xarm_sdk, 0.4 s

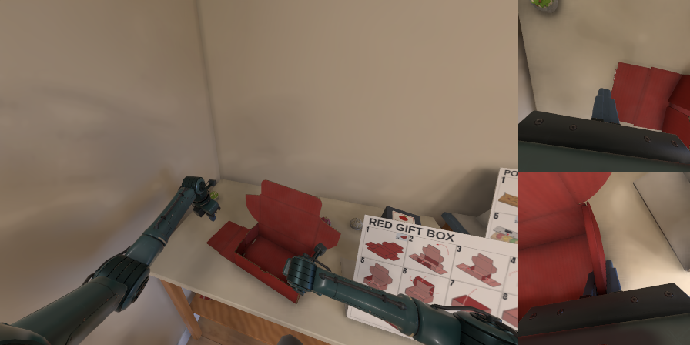R 439 -92 804, 44 -19 -88, -40 -92 0, 9. L 605 285 848, 23 -9 -97, -40 -92 -1, 0. Base. Camera 116 14 1395, 84 13 -52, 15 -99 0
right.set_servo_cartesian([439.0, -92.3, 803.7, -179.8, -28.7, -23.4])
right.set_gripper_position(73)
left.set_servo_cartesian([604.5, 284.7, 848.3, -179.5, -14.5, -23.5])
left.set_gripper_position(0)
base.move(0.0, 0.0, 0.0)

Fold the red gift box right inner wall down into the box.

right.set_servo_cartesian([438.0, -96.1, 789.2, -180.8, -30.0, -23.1])
right.set_gripper_position(55)
left.set_servo_cartesian([606.5, 285.1, 846.3, -179.5, -14.3, -23.7])
left.set_gripper_position(6)
